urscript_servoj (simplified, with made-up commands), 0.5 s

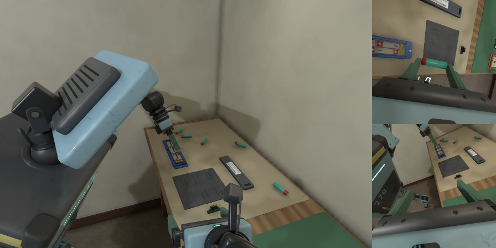R joints 97 30 -36 100 -63 88 -33, 465 -64 247, -29 82 -49, 96 27 -10, 110. L joints 62 121 -26 140 109 -47 -129, 380 367 159, 43 -21 -88, 22 -92 33, 64. Torso joints 330. Base. Camera 455 -368 623, -4 90 -44, 100 3 -2
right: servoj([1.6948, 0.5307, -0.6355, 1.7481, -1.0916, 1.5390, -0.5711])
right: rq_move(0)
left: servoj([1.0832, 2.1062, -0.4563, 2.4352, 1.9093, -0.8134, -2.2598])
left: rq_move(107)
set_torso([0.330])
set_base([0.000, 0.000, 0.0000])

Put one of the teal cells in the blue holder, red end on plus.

right: servoj([1.6961, 0.5317, -0.6341, 1.7499, -1.0899, 1.5397, -0.5693])
left: servoj([0.8954, 2.1230, -0.6346, 2.3420, 1.5365, -0.7780, -2.1910])
left: rq_move(127)
set_base([0.000, 0.000, -0.0002])
